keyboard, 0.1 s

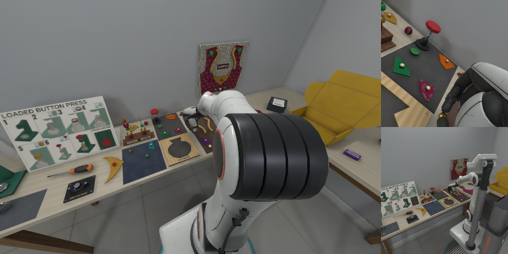R -3 540 595, -2 100 3, -49 -4 87, 3, tips 24 48 155, 26 80 157, 9 64 89, -14 60 80, -31 60 72. Base. Camera 595, 0 66 75, 100 0 0

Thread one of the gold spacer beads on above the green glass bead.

> a21 r10 s1 q1 x3
